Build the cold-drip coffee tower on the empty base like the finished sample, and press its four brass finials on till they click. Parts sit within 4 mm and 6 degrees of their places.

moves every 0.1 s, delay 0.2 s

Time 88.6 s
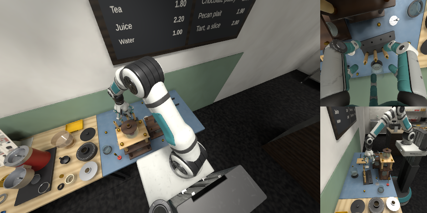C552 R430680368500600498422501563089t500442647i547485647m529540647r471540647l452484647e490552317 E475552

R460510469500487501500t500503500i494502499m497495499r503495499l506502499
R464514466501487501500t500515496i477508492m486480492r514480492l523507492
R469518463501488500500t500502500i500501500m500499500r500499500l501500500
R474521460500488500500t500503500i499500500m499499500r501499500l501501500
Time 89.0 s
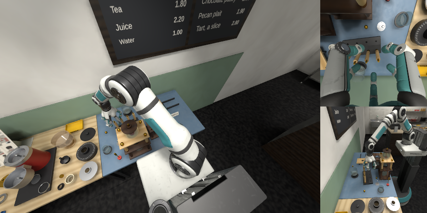C552 R411683356500600499411500546075t500452647i542486647m526536647r474536647l458486647e479558314 E475552

R480524458500489501500t500497502i512496503m507510503r493510503l489497503
R484526458500489501500
R487528457500490500500
R488530459501491500500i502499501
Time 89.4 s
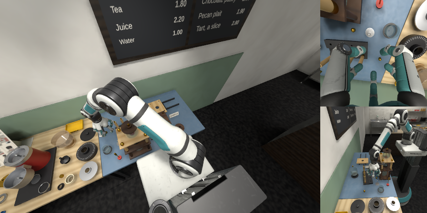C552 R399693340500600499404500529065t500456646i537488645m523531646r477531646l463488646e470564308 E475552

R490530464501492501500
R493529470500493501500
R497524481499495500500
R499518492
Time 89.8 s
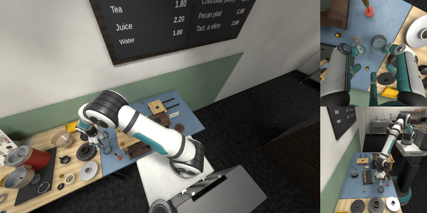C552 R393704324501600501401500517071t500456647i542486646m526535646r474535646l459487646e462571301 E475552

R501509498500499501500
hold
R502499499
hold
